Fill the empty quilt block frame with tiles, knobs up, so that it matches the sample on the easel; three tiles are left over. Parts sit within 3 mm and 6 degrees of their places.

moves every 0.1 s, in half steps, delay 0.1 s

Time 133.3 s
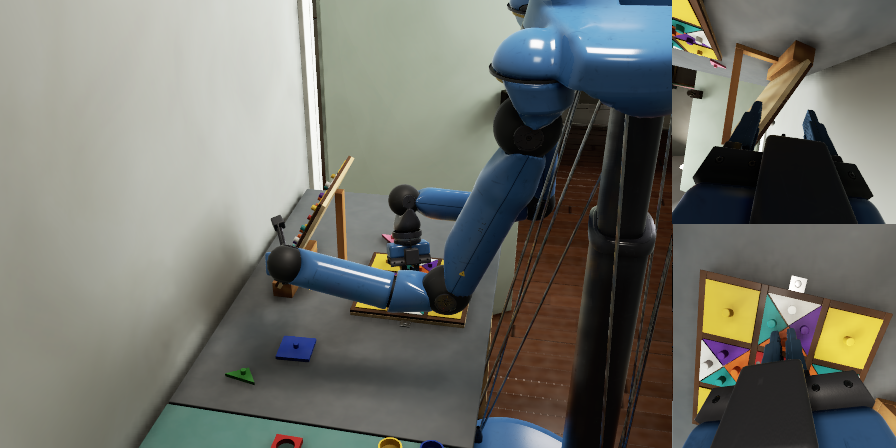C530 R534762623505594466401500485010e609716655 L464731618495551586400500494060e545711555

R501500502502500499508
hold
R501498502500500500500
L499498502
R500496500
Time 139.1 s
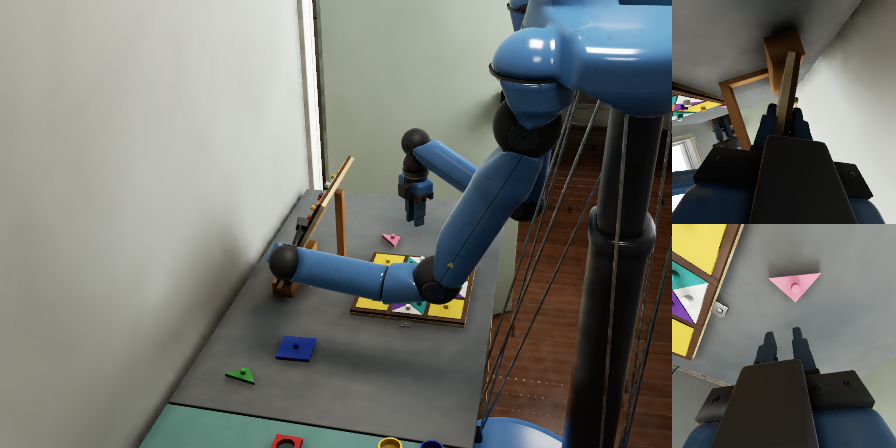C530 R542755702500600500447500585025e603716655 L463741636496550586415453524022e542709561

L509498529
L512498540
L515498552
L516498558
L516498562
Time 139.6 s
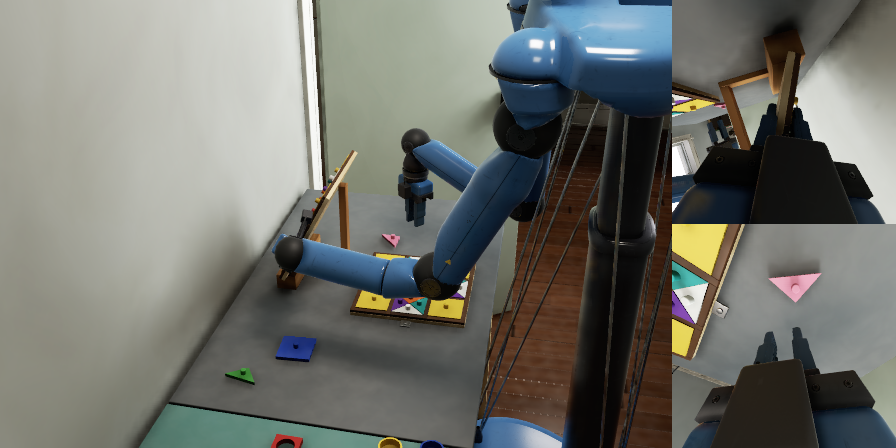C530 R542755702500600500447500585025e603716654 L466741647496550586415453523022e542708564

L517498560
L517498560
L517498560
L518498563
L518498563
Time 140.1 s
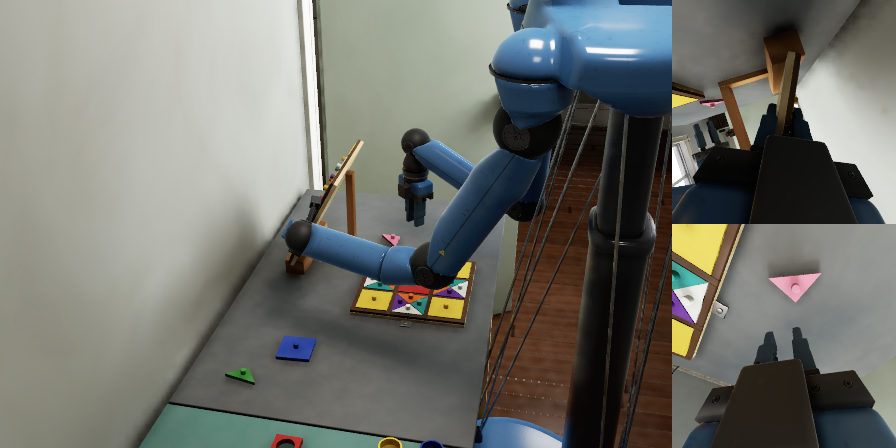C530 R542755702500600500447500585025e603716655 L470741664496550586415453523022e541706571

L517498560
L516498558
L515498552
L513498543
L509498529
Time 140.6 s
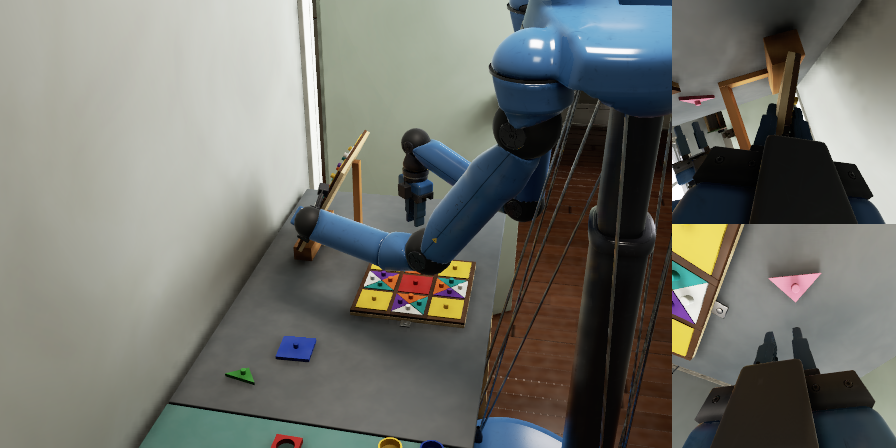C530 R542755702500600500447500585025e603716655 L474741680496550586415453523022e539703579

L506498518
L504498509
L501498502500500500538
hold
hold
hold
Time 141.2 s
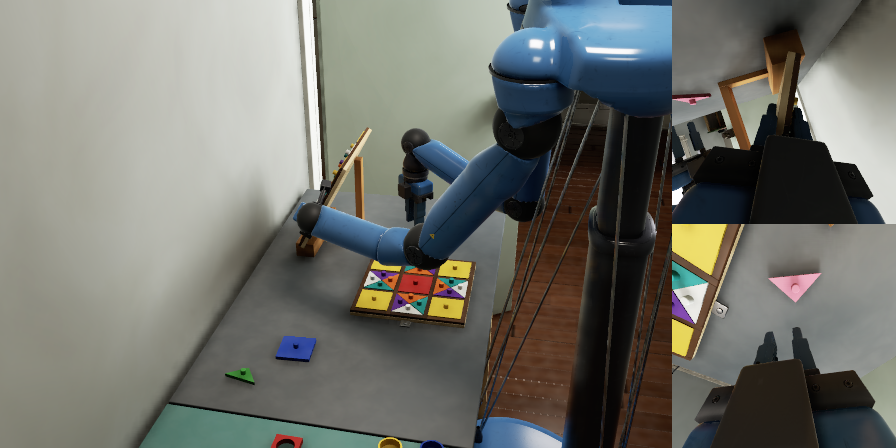C530 R542755702500600500447500585025e603716655 L475741683496550586415453524022e539702582

hold
hold
hold
hold
L501500498
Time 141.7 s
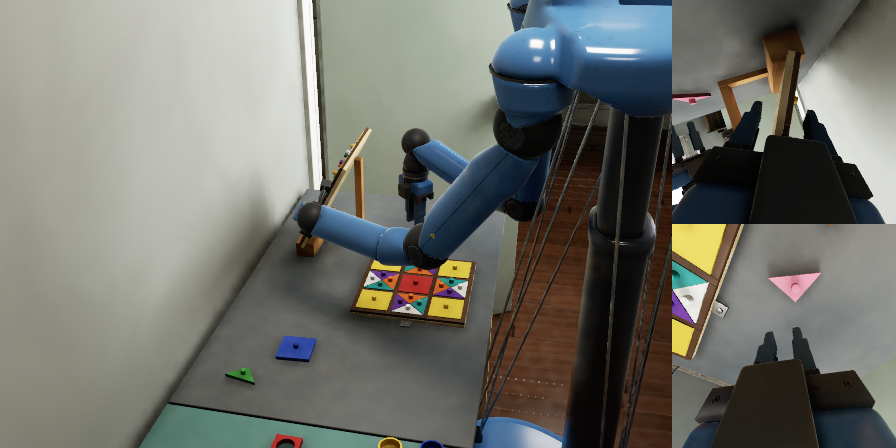C530 R542755702500600500447500585025e603716655 L475740683496550586415453524060e539702582

L501492488
L501484473
L502478461
L504474455499498496500
L502472455500486475500
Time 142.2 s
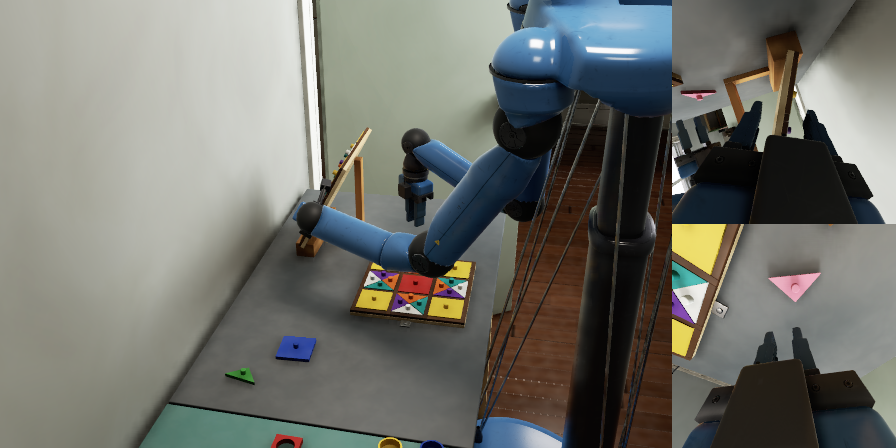C530 R542755702500600500447500585025e603716655 L476737677496551586415453523060e541704578

L501472457502472453500
L501478465504464439500
L502486478502464436500
L501494488503478459500
L501498496501492488500
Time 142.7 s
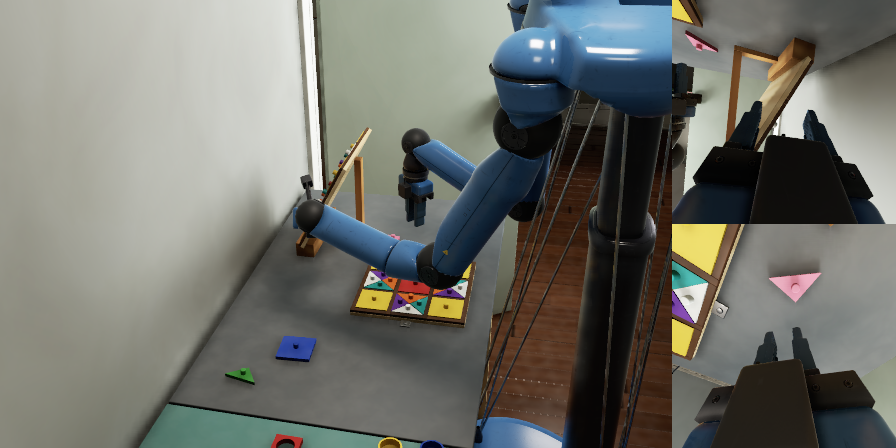C530 R542755702500600500447500585025e603716655 L476731667496551586400498497060e544707572

hold
hold
L498504485494504500500
L494510467488508499500
L490516444482512499500
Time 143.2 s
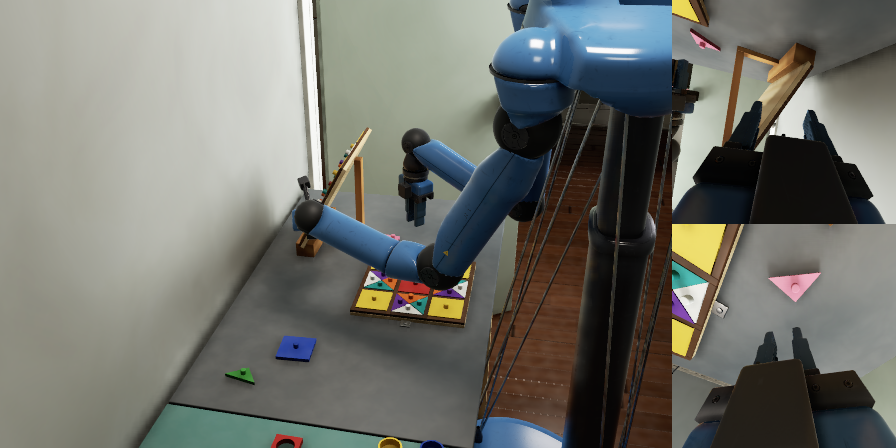C530 R542755702500600500447500585025e603716655 L476732665497553584400500497060e544707572

L488524420473518501480
L485530394464524503500
L482536375455526505500
L479536368452528508500
L477536368454530510500
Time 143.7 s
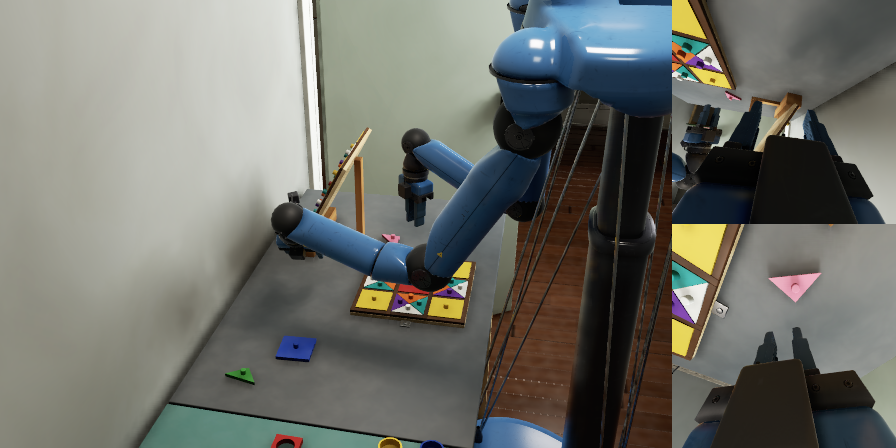C530 R542755702500600500447500585025e603716654 L472740637510577563401499517057e538706568

L474536365454530510500
L474534363455528515500
L474534365456528517500
L473532369456528517500
L475528384462524519500
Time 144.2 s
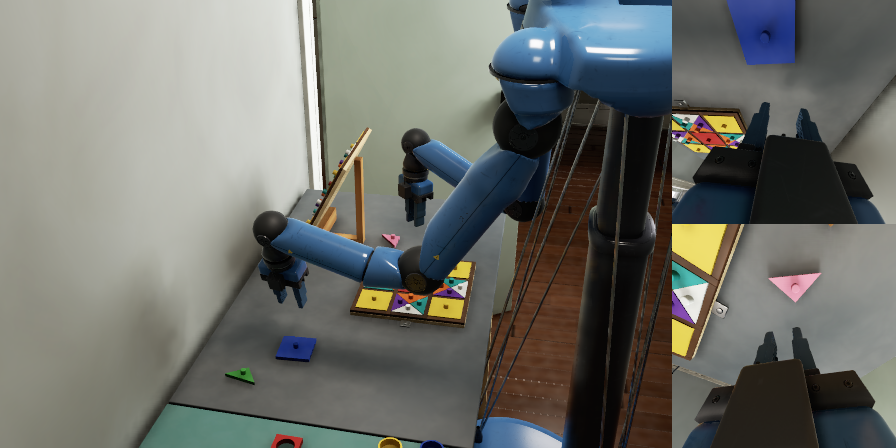C530 R542755702500600500447500585025e603716655 L464749600510597523410499543040e534704564

L480522406471520517500
L485514432478516513500
L490510458485510509500
L495506478493504504500
hold
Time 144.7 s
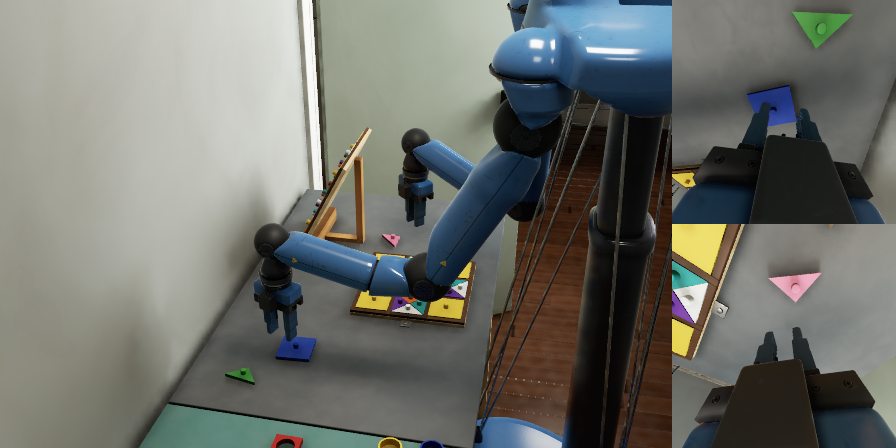C530 R542755702500600500447500585025e603716655 L460754580500600501417500556040e537706560

hold
hold
hold
hold
hold
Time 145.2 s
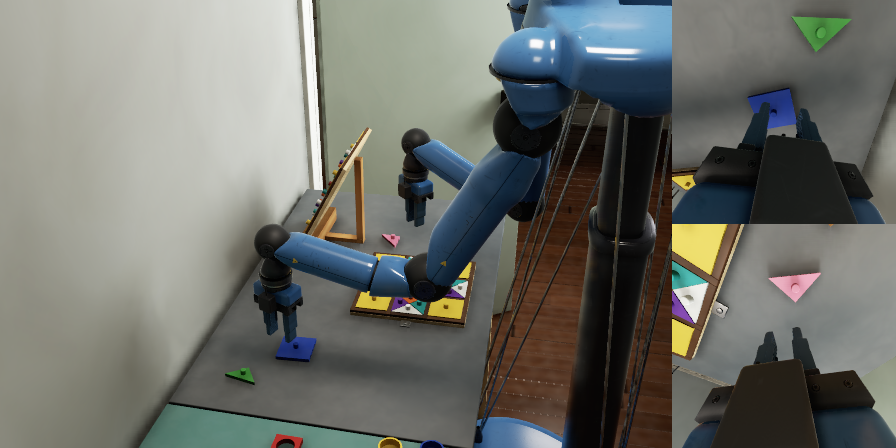C530 R542755702500600500447500585025e603716655 L460754580500600500417500556040e537706560

hold
hold
hold
hold
hold
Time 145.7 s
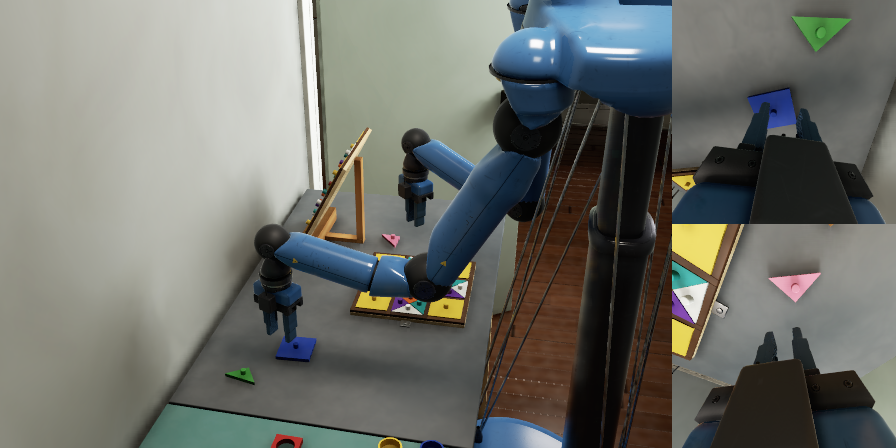C530 R542755702500600500447500585025e603716655 L460754580500600500417500556040e537706560

done
